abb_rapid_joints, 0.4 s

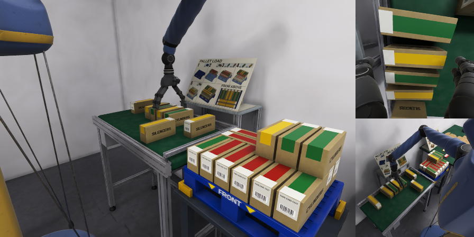R joints 80 51 -111 100 -63 -11 -17, 691 -362 110, 0 0 -100, -91 42 0, 152, tips 0 -108 166, 15 106 168, -15 106 168. Torso joints 920. Base. Camera -343 -879 372, 87 39 -30, 41 -91 -2
MoveAbsJ [80.2,50.8,-110.7,100.1,-63.2,-11.4,-17.3], vmax, fine, tool0;
g_MoveTo 152.3;
Set_thumb [0.0,-107.8,166.3];
Set_index [15.2,105.8,168.2];
Set_middle [-15.2,106.0,168.3];
Set_torso [919.6];
Set_base [0.0,0.0,0.0];

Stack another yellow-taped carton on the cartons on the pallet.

MoveAbsJ [77.4,49.8,-110.9,97.4,-60.5,-12.5,-19.0], vmax, fine, tool0;
Set_thumb [0.0,-108.3,165.8];
Set_index [15.2,105.5,168.3];
Set_middle [-15.2,105.9,168.3];
